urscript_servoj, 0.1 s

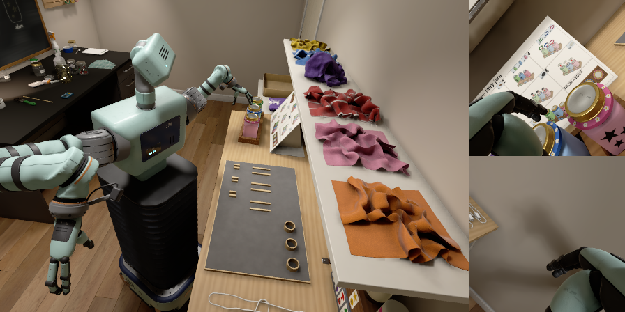R joints 113 117 -85 127 -145 125 -135, 357 -460 321, 0 0 -100, 50 -87 0, 81, tips 13 -10 103, 18 89 104, 3 90 105. L joints -37 28 94 117 116 -111 18, 46 630 192, 14 8 -99, -85 -50 -16, 81, tips 13 10 103, 18 -89 104, 3 -90 106. Torso joints 255. Base. Camera 759 -533 852, -42 67 -61, 81 58 7
servoj([1.9663, 2.0354, -1.4803, 2.2220, -2.5379, 2.1815, -2.3631]) # right
rq_move(0) # right
set_thumb([0.013, -0.010, 0.103]) # right
set_index([0.018, 0.089, 0.104]) # right
set_middle([0.003, 0.090, 0.105]) # right
servoj([-0.6477, 0.4851, 1.6454, 2.0494, 2.0255, -1.9366, 0.3150]) # left
rq_move(0) # left
set_thumb([0.013, 0.010, 0.103]) # left
set_index([0.018, -0.089, 0.104]) # left
set_middle([0.003, -0.090, 0.106]) # left
set_torso([0.255])
set_base([0.000, 0.000, 0.0000])

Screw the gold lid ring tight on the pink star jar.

servoj([1.9656, 2.0351, -1.4822, 2.2223, -2.5373, 2.1786, -2.3604]) # right
servoj([-0.6405, 0.3765, 1.7620, 2.0563, 1.9427, -1.9129, 0.3114]) # left
set_base([0.000, 0.000, -0.0003])
